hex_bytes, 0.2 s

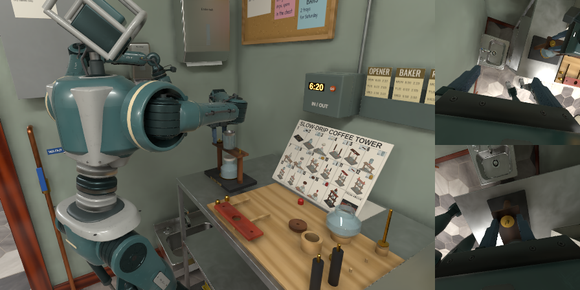R 0 391 1182, 0 100 1, 87 -1 48, 39. L -237 218 1282, 29 95 8, 50 -8 -86, 110. Base. Camera 566, -1 33 94, 100 2 0

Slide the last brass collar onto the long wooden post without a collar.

8007FF7F3800800800A32800800800800800800000800800800
